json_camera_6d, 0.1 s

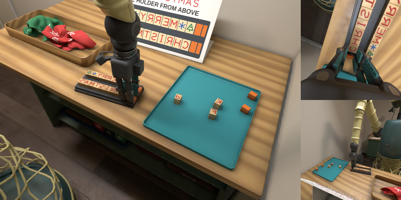R -70 -25 679, -1 69 73, 36 -68 65, 23. Base. Camera 523, 1 -69 -73
{"arm": {"position": [-0.070, -0.025, 0.679], "rotation": [-0.934, -0.268, 0.235, 0.356, -0.675, 0.646], "gripper": 0.023}, "base": [0.000, 0.000, 0.000]}

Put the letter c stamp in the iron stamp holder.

{"arm": {"position": [-0.070, -0.028, 0.676], "rotation": [-0.935, -0.267, 0.235, 0.355, -0.674, 0.648], "gripper": 0.038}, "base": [0.000, 0.000, 0.000]}
